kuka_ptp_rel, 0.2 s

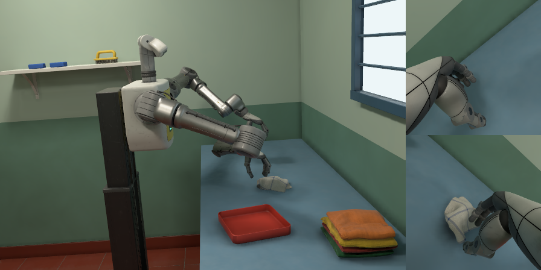R joints 66 28 -97 122 17 -89 111, 509 47 880, 8 2 -100, 99 13 8, 43, tips 14 21 134, 25 81 135, 7 81 135, -12 82 132. L joints 51 95 -81 127 34 -40 75, 551 416 962, 0 0 -100, -100 4 0, 73, tips 11 -6 134, 25 -95 136, 7 -95 135, -11 -96 131. Torso joints 766. Base. Camera 312 -1725 1482, -2 98 -22, 100 1 -7

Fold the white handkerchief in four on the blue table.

R: PTP_REL {A1 0.59, A2 0.46, A3 1.58, A4 0.15, A5 2.42, A6 -0.25, A7 -0.48}
R: GRIP(43.6)
L: GRIP(73.4)
